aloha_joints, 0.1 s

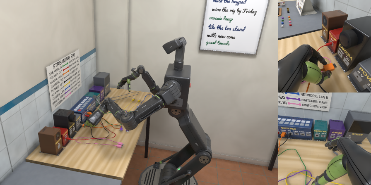R joints 19 17 4 127 29 -100 41, 469 -215 981, 13 46 -88, 95 -30 -2, 96, tips 15 -12 123, 21 106 124, 4 106 125, -13 107 122, -28 104 102. L joints 55 36 -69 91 14 -93 145, 606 265 890, 58 -9 -81, -13 -99 1, 6, tips 17 -33 124, 15 -64 125, 6 -45 63, -10 -44 55, -22 -42 50. Torso joints 442. Base. Camera -31 1621 1826, 18 -89 -42, -98 -21 4
[0.967, 0.637, -1.210, 1.595, 0.237, -1.615, 2.522, 0.06, 0.017, -0.033, 0.124, 0.015, -0.064, 0.125, 0.006, -0.045, 0.063, -0.010, -0.044, 0.055, -0.022, -0.042, 0.050, 0.324, 0.305, 0.077, 2.213, 0.505, -1.742, 0.713, 1.00, 0.015, -0.012, 0.123, 0.021, 0.106, 0.124, 0.004, 0.106, 0.125, -0.013, 0.107, 0.122, -0.028, 0.104, 0.102, 0.442, 0.000, 0.000, 0.000]

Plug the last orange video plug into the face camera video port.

[0.963, 0.636, -1.201, 1.473, 0.238, -1.574, 2.552, 0.00, 0.017, -0.046, 0.120, 0.017, -0.049, 0.121, 0.006, -0.045, 0.063, -0.010, -0.043, 0.056, -0.021, -0.042, 0.051, 0.324, 0.305, 0.077, 2.213, 0.505, -1.742, 0.713, 1.00, 0.015, -0.012, 0.123, 0.021, 0.106, 0.124, 0.004, 0.106, 0.125, -0.013, 0.107, 0.122, -0.028, 0.104, 0.102, 0.442, 0.000, 0.000, 0.000]
